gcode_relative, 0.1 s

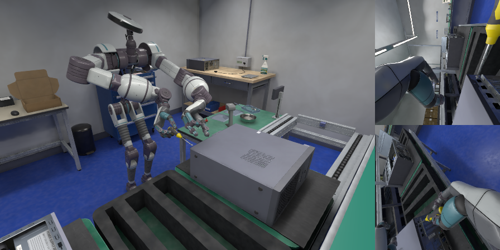R 826 -231 1031, 98 -4 -20, -17 -68 -71, 14, tips 22 40 153, 34 73 154, 8 75 154. L 1054 -261 1108, 83 -28 -48, 13 94 -32, 24, tips 21 -27 153, 22 -89 155, 9 -54 93. Base. Camera 1582 -840 1496, -66 63 -41, 69 72 -1

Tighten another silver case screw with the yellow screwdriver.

T1 G91 G1 X2.2 Y-0.1 Z0.1 A1.7 B0.2 C0.2 S0.6
T2 G91 G1 X0.0 Y0.0 Z0.0 A0.0 B0.0 C0.0 S23.7
